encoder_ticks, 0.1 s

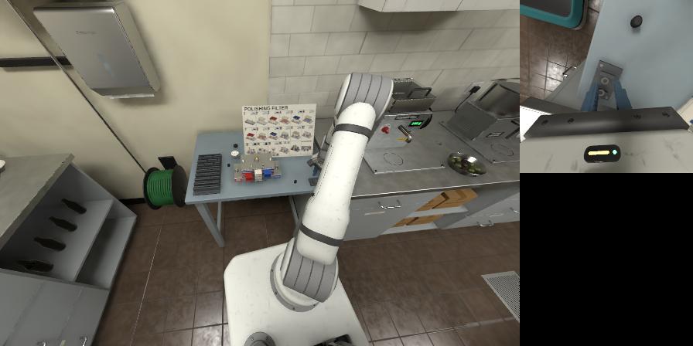R joints 35 44 107 0 30 36, 484 -298 901, 0 1 -100, 95 32 0, 26. Torso joints 594. Base. Camera -2 132 1620, 62 -15 -77, -23 -97 0
2449,2545,3261,2051,2390,2453,26,594,0,0,2048

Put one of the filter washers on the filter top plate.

2454,2550,3258,2054,2388,2678,26,594,0,0,2048
